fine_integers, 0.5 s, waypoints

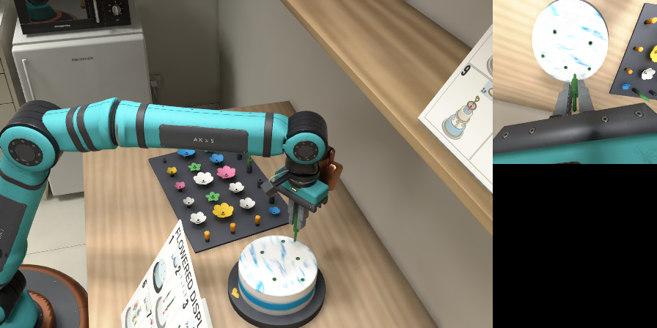R 857 -135 189, 0 0 -100, -67 75 0, 12. Camera 670 -948 982, 7 79 -61, 100 -8 1
85667,-13459,18947,-11215,29339,29,1228

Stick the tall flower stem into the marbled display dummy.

86014,-16168,17505,-11172,29360,-39,979
